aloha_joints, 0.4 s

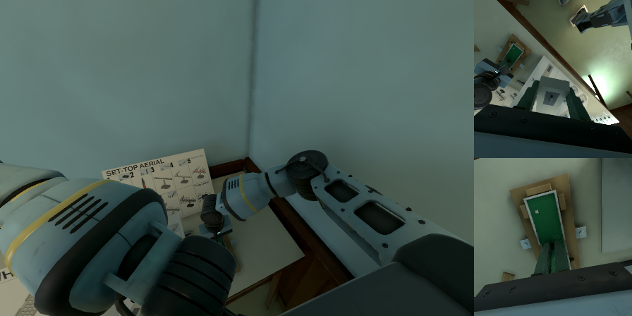R joints 94 11 -121 81 87 -58 68, 452 -57 39, 0 -2 -100, -9 100 -2, 8. L joints 112 5 -95 134 -89 96 -15, 232 34 274, 22 19 -96, -62 79 1, 51. Torso joints 504. Base. Camera 116 -27 667, 79 -25 -56, -31 -95 0
[1.957, 0.093, -1.666, 2.333, -1.546, 1.674, -0.255, 0.47, 1.648, 0.196, -2.105, 1.417, 1.524, -1.020, 1.180, 0.08, 0.504, 0.000, 0.000, 0.000]

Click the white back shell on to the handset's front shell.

[1.958, 0.092, -1.666, 2.333, -1.545, 1.674, -0.255, 0.37, 1.647, 0.195, -2.106, 1.420, 1.521, -1.019, 1.184, 0.22, 0.503, 0.000, 0.000, 0.000]
